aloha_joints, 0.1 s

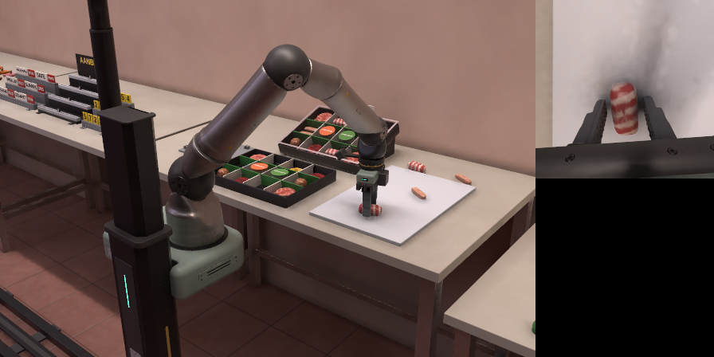R joints 73 37 51 111 -39 49 -110, 435 -262 30, 0 -1 -100, 95 32 0, 43. Torso joints 487. Base. Camera -831 -1109 762, 66 64 -39, 69 -72 -3
[1.267, 0.654, 0.883, 1.946, -0.674, 0.863, -1.916, 0.39, 0.487, 0.000, 0.000, 0.000]

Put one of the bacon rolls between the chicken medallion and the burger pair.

[1.268, 0.653, 0.884, 1.946, -0.674, 0.863, -1.916, 0.36, 0.487, 0.000, 0.000, 0.000]
